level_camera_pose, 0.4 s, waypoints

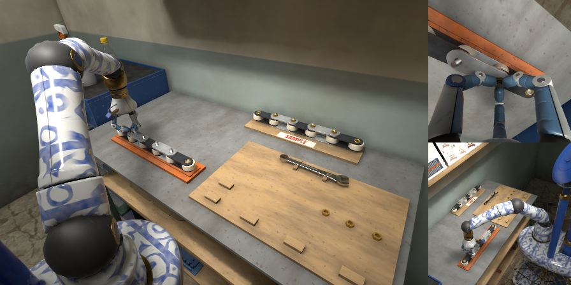R -354 481 790, 0 100 1, -77 -1 64, 12, tips 0 -14 132, 11 7 132, -12 6 133. Base. Camera 542, -4 58 82, 100 7 0
R412620447500600501423499564012t500500500i500500500m500500500 B500500500

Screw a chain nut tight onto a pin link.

R411620447500600501499499600000t500506496i492495494m508496494
